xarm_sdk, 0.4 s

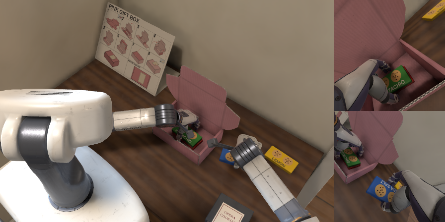R 554 -97 895, 0 0 -100, 93 37 0, 52, tips 15 12 124, 24 79 126, 6 79 125, -10 43 56, -22 42 50. L 567 138 794, 0 0 -100, -100 4 0, 74, tips 15 -2 125, 24 -91 125, 7 -91 126, -10 -41 65, -22 -39 58. Base. Camera -14 -301 1866, 45 42 -79, 67 -74 -1
right.set_servo_cartesian([553.6, -96.8, 894.7, 179.9, -0.3, 111.5])
right.set_gripper_position(461)
right.move_thumb(14.6, 12.2, 124.4)
right.move_index(23.7, 79.4, 125.6)
right.move_middle(6.4, 79.0, 125.1)
right.move_ring(-10.0, 43.4, 55.5)
right.move_little(-21.9, 42.0, 50.4)
left.set_servo_cartesian([567.4, 138.5, 794.1, -180.0, 0.0, -92.5])
left.set_gripper_position(651)
left.move_thumb(15.4, -2.4, 124.6)
left.move_index(23.7, -90.8, 125.4)
left.move_middle(6.6, -91.1, 125.8)
left.move_ring(-9.8, -41.1, 64.7)
left.move_little(-21.7, -39.3, 58.0)
base.move(0.0, 0.0, 0.0)

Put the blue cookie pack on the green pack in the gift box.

right.set_servo_cartesian([553.7, -96.6, 895.0, 179.9, -0.3, 111.5])
right.set_gripper_position(330)
right.move_thumb(15.1, 23.9, 123.3)
right.move_index(22.7, 74.2, 124.7)
right.move_middle(6.3, 71.3, 123.4)
right.move_ring(-10.2, 43.6, 55.3)
right.move_little(-21.5, 42.0, 50.4)
left.set_servo_cartesian([566.1, 144.2, 872.9, -180.0, 0.0, -92.5])
left.set_gripper_position(652)
left.move_thumb(15.4, -2.5, 124.6)
left.move_index(23.6, -91.0, 125.3)
left.move_middle(6.6, -91.2, 125.8)
left.move_ring(-9.8, -40.3, 66.3)
left.move_little(-21.7, -39.4, 59.3)
